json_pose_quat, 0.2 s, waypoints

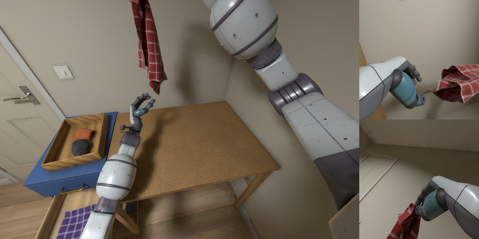R 838 -15 1561, 71 49 -50, 41 28 87, 0, tips 23 52 151, 29 71 154, 6 70 154. L 832 22 1092, 39 -80 45, -90 -44 -1, 43, tips 21 -27 153, 30 -90 154, 6 -90 155. Base. Head -12 41. Camera 164 -17 1507, 74 -15 -66, -20 -98 0
{"right": {"position": [0.838, -0.015, 1.561], "rotation": [0.232, 0.403, 0.767, 0.443], "gripper": 0.000, "thumb": [0.023, 0.052, 0.151], "index": [0.029, 0.071, 0.154], "middle": [0.006, 0.070, 0.154]}, "left": {"position": [0.832, 0.022, 1.092], "rotation": [0.449, 0.443, -0.279, 0.724], "gripper": 0.043, "thumb": [0.021, -0.027, 0.153], "index": [0.030, -0.090, 0.154], "middle": [0.006, -0.090, 0.155]}, "base": [0.000, 0.000, 0.000], "head": [-0.201, 0.721]}

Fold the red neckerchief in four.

{"right": {"thumb": [0.024, 0.069, 0.144], "index": [0.029, 0.056, 0.148], "middle": [0.007, 0.064, 0.150]}, "left": {"position": [0.829, 0.018, 1.095], "rotation": [0.420, 0.445, -0.255, 0.749], "thumb": [0.021, -0.026, 0.153], "middle": [0.006, -0.089, 0.155]}}
